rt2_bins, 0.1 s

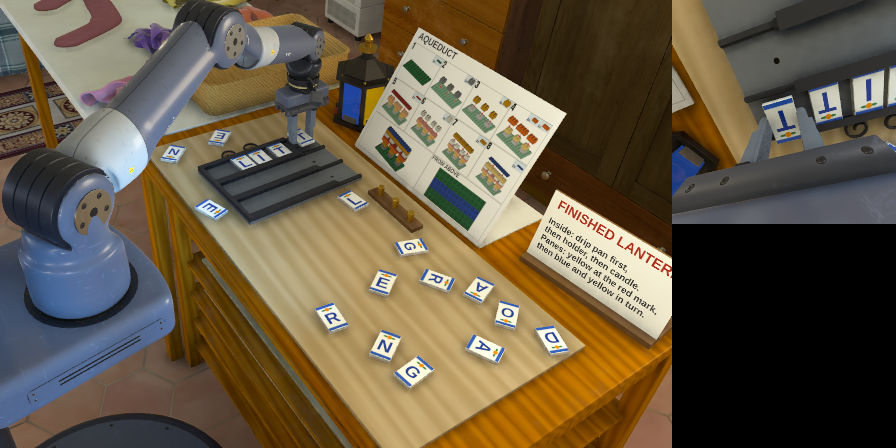R 688 205 48, -1 -1 -100, -99 11 1, 34. Base. Camera -203 -763 878, 56 53 -64, 72 -69 6

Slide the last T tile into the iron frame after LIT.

0 128 128 126 128 128 128 255 128 128 128
